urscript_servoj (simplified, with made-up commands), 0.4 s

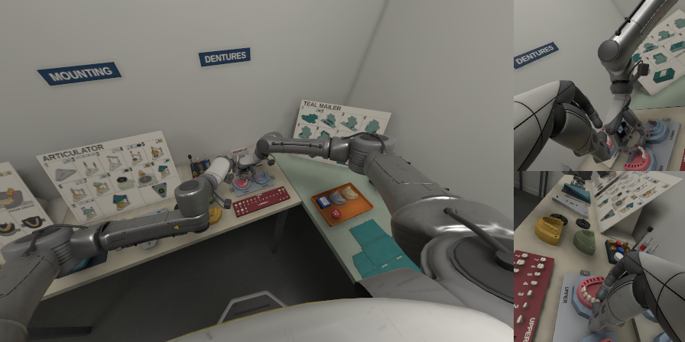R joints 60 40 -73 84 98 -45 -31, 648 -82 881, -13 5 -99, 25 97 2, 0, tips 18 40 122, 19 62 124, 7 47 76, -10 44 67. L joints 44 39 -75 122 -15 -60 78, 575 -19 1024, 45 -26 -85, -74 44 -52, 0, tips 18 -39 122, 19 -63 124, 7 -47 80, -11 -43 71. Torso joints 830. Base. Head -12 48. Camera 133 -17 1526, 65 -14 -75, -21 -98 0
right: servoj([1.0424, 0.7063, -1.2746, 1.4656, 1.7123, -0.7843, -0.5494])
right: rq_move(255)
right: set_thumb([0.018, 0.040, 0.122])
right: set_index([0.019, 0.062, 0.124])
right: set_middle([0.007, 0.047, 0.076])
right: set_ring([-0.010, 0.044, 0.067])
left: servoj([0.7647, 0.6857, -1.3144, 2.1237, -0.2569, -1.0412, 1.3581])
left: rq_move(255)
left: set_thumb([0.018, -0.039, 0.122])
left: set_index([0.019, -0.063, 0.124])
left: set_middle([0.007, -0.047, 0.080])
left: set_ring([-0.011, -0.043, 0.071])
set_torso([0.830])
set_base([0.000, 0.000, 0.0000])
set_head([-0.2161, 0.8426])

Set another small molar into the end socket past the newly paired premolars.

right: rq_move(247)
right: set_thumb([0.017, 0.036, 0.122])
right: set_index([0.018, 0.065, 0.124])
right: set_middle([0.007, 0.047, 0.077])
right: set_ring([-0.010, 0.044, 0.069])
left: set_thumb([0.017, -0.039, 0.123])
left: set_index([0.018, -0.062, 0.124])
left: set_ring([-0.011, -0.044, 0.072])
set_base([0.000, 0.000, 0.0002])
